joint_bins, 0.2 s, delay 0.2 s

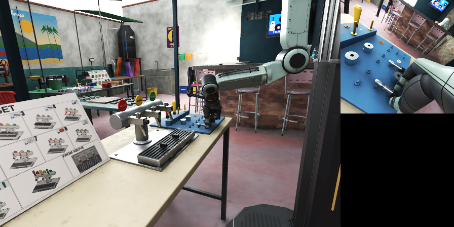R joints -11 -10 91 -36 -92 115, 392 -70 818, 9 -1 -100, -18 -98 0, 6, tips 19 39 149, 21 76 150, 8 53 89, -13 49 80. Torso joints 824. Base. Camera 261 948 1149, 31 -92 -25, -95 -31 -4

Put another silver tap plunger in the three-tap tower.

128 128 128 128 128 128 0 128 127 127 128 125 127 128 128 128 128 128 128 128 128 128 128
